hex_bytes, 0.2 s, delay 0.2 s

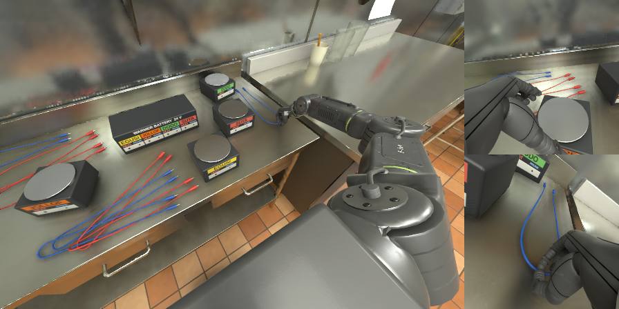R 228 542 627, -13 99 -2, -25 -1 97, 0, tips 15 31 91, 16 42 92, 6 37 60, -8 34 53, -18 33 48. L -568 343 179, 33 84 43, 77 3 -64, 81, tips 13 10 103, 18 -89 104, 3 -90 105, -11 -90 102, -24 -88 86. Base. Head -30 51. Camera 555, 0 78 62, 100 0 0

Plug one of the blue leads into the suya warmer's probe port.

7AB6C3807800800800FFF8008008008008008008008007EB800800800800800800800800800800800800000800800800800800800800800800800800800800800800800800800800800
